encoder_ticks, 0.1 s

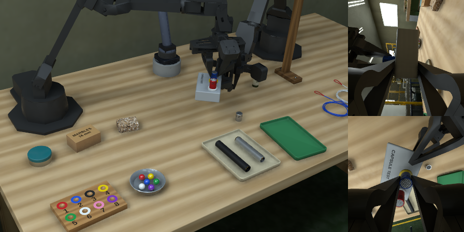R joints 56 29 60 1 91 75, 334 -54 942, -1 1 -100, 32 95 0, 19. L joints 63 26 121 0 -55 91, 310 -25 900, 45 -89 -2, -2 1 -100, 32. Camera 1269 -829 1597, -69 47 -55, 54 84 4
2688,2379,2732,2058,3081,2904,19,2767,2340,3419,2048,1420,3079,32

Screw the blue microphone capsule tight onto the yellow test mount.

2687,2378,2736,2059,3078,3177,14,2766,2340,3419,2048,1424,3080,27
